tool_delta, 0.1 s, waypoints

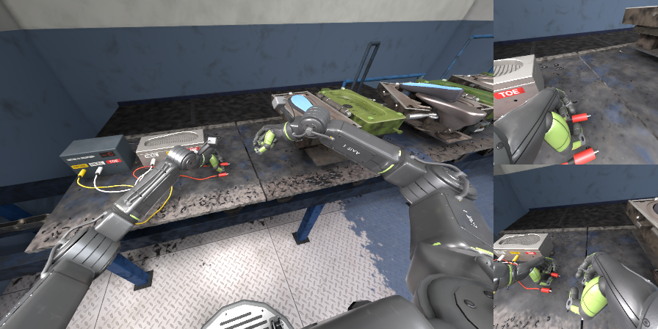R 23 350 464, -66 74 -13, -9 9 99, 9, tips 17 30 106, 18 65 108, 6 43 74, -10 40 66, -21 40 59. L -102 475 510, 54 83 13, 21 1 -98, 10, tips 17 -29 107, 18 -65 108, 6 -44 74, -10 -40 66, -21 -39 60. Base. Camera 473, 0 68 74, 100 1 0

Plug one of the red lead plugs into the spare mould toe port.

R501500500499500501501t500499500i500500500m500500500r500500500l500500500 L499500502499501500493t500495500i500505500m501500500r500500499l500501500 B500500500
